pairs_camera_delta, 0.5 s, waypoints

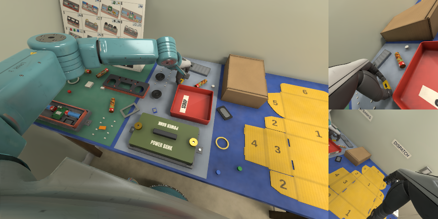R 500 84 132, 0 55 84, 31 -80 52, 96, tips 15 -12 123, 21 106 124, 4 106 125. L 79 -135 627, 0 54 84, -59 68 -44, 14, tips 15 -27 125, 15 -68 126, 6 -44 69. Base. Head 18 57. Camera 469, 0 -54 -84

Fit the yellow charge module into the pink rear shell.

R: position x=+1 y=-1 z=+0 rotation rx=+0.0 ry=+0.2 rz=-0.2 | L: position x=+0 y=-7 z=-10 rotation rx=+0.1 ry=+0.1 rz=+0.0 grip=-14 thumb thumb_x=+0 thumb_y=-5 thumb_z=-1 index index_x=+1 index_y=+6 index_z=-1 middle middle_x=+0 middle_y=+0 middle_z=+0 | base forward=+0 left=+0 turn_left=+0.0
